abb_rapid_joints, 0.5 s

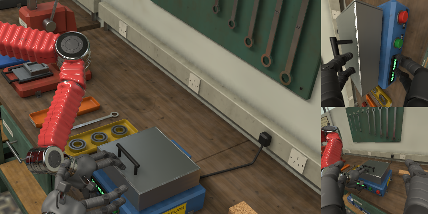R joints 31 24 -3 98 100 -74 42, 558 -135 349, 27 96 -7, 96 -27 -6, 126, tips 18 -74 147, 18 74 147, -18 74 147, -18 -74 147. L joints 90 8 -117 99 -129 103 -39, 530 104 143, 55 55 -62, -44 -44 -78, 91, tips 18 53 147, 18 -54 147, -18 -55 147, -18 53 147. Torso joints 517. Camera 794 -931 1124, -10 82 -56, 98 18 8
T_ROB_R: MoveAbsJ [30.9,23.7,-2.8,98.3,100.1,-74.0,42.4], vmax, fine, tool0;
T_ROB_R: g_MoveTo 126.1;
T_ROB_R: Set_thumb [18.4,-73.8,146.7];
T_ROB_R: Set_index [18.4,73.6,146.7];
T_ROB_R: Set_middle [-18.4,73.6,146.7];
T_ROB_R: Set_ring [-18.4,-73.6,146.7];
T_ROB_L: MoveAbsJ [89.7,8.3,-117.0,98.7,-129.5,103.4,-38.5], vmax, fine, tool0;
T_ROB_L: g_MoveTo 91.4;
T_ROB_L: Set_thumb [18.3,53.0,146.7];
T_ROB_L: Set_index [18.4,-54.5,146.6];
T_ROB_L: Set_middle [-18.4,-54.5,146.9];
T_ROB_L: Set_ring [-18.4,52.9,146.6];
Set_torso [517.1];

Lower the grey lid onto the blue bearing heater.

T_ROB_R: MoveAbsJ [30.6,23.6,-2.9,98.2,100.2,-74.0,42.0], vmax, fine, tool0;
T_ROB_L: MoveAbsJ [101.8,-1.8,-119.5,103.7,-112.2,103.4,-28.8], vmax, fine, tool0;
T_ROB_L: g_MoveTo 91.2;
T_ROB_L: Set_thumb [18.3,53.6,146.8];
T_ROB_L: Set_index [18.4,-54.0,146.7];
T_ROB_L: Set_middle [-18.4,-53.5,146.9];
T_ROB_L: Set_ring [-18.4,52.4,146.5];
Set_torso [519.8];
